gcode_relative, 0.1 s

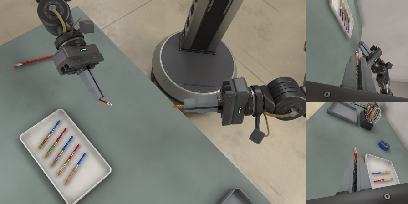R 618 -462 105, 77 55 -33, 62 -51 59, 3. L 644 -249 141, 6 -97 -25, -28 -26 93, 5. Camera 875 -381 636, -42 9 -90, -4 99 11

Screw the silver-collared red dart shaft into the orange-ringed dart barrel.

T1 G91 G1 X4.9 Y18.9 Z2.0 A-1.9 B-5.8 C3.9 S0.0
T2 G91 G1 X-0.3 Y-0.2 Z0.1 A0.0 B0.0 C0.0 S0.0
